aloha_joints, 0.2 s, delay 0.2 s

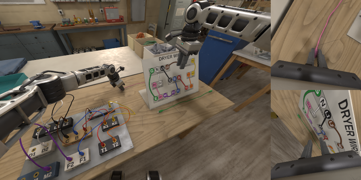R joints 103 33 -95 67 97 -99 -63, 547 -235 1054, -2 -6 -100, 99 13 -3, 26. L joints 74 16 -92 47 90 -56 -21, 620 102 815, 22 -26 -94, -76 -64 0, 11. Torso joints 418. Base. Head 0 45. Camera 121 0 1294, 71 0 -71, 0 -100 0
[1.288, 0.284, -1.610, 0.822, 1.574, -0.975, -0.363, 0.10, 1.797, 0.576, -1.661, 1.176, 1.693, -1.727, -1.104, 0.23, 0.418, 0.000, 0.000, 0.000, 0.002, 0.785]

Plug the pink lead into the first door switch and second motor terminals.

[1.359, 0.531, -1.618, 1.105, 1.614, -1.031, -0.392, 0.00, 1.797, 0.575, -1.661, 1.175, 1.693, -1.727, -1.104, 0.23, 0.418, 0.000, 0.000, 0.000, 0.001, 0.785]
